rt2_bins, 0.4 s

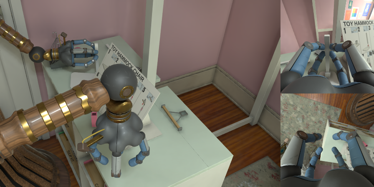R 600 -381 331, 0 0 -100, 0 100 0, 57, tips 0 -39 179, 38 0 178, 0 38 178, -38 0 178. L 414 394 174, 99 17 0, 12 -70 70, 22, tips 0 21 177, 20 -2 177, 1 -21 176, -20 1 177. Base. Camera 645 -913 1038, 1 76 -65, 100 3 5

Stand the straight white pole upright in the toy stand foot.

0 128 128 128 128 128 128 181 128 128 128 128 128 128 128 128 128 128 128 128 128 128 121 128 128 128 246 128 128 128 128 128 128 128 128 128 128 128 128 128 128 128
